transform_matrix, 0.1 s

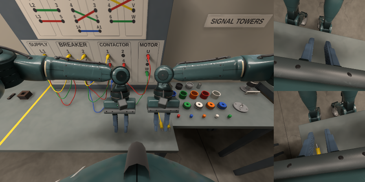R 325 -93 89, -50 1 -87, 1 100 1, 26. L 320 63 89, -50 1 -87, 1 100 1, 26. Base. Head 0 44. Camera 112 2 494, 72 0 -69, 0 -100 0
right matrix: -0.866 0.006 -0.499 0.325 0.002 1.000 0.009 -0.093 0.499 0.007 -0.866 0.089; gripper: 0.026
left matrix: -0.868 0.010 -0.497 0.320 0.006 1.000 0.010 0.063 0.497 0.005 -0.868 0.089; gripper: 0.026
base: 0.000 0.000 0.000
head: 0.000 0.767

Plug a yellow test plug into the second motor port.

right matrix: -0.867 0.007 -0.498 0.324 0.002 1.000 0.011 -0.094 0.498 0.008 -0.867 0.089
left matrix: -0.868 0.009 -0.497 0.320 0.004 1.000 0.011 0.062 0.497 0.007 -0.868 0.089
base: -0.005 -0.016 0.000
